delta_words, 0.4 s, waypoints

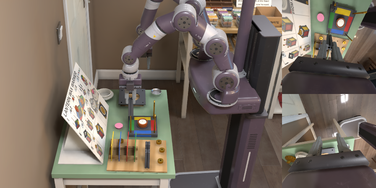R 26 1110 1909, 0 100 0, 100 0 1, 48. L -32 1010 1440, 1 100 0, 100 -1 0, 19. Base. Camera 1213, 1 56 83, 100 -1 0

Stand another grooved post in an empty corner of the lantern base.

R right 0 L right 1 down 38 near 1 close 9 B500500500
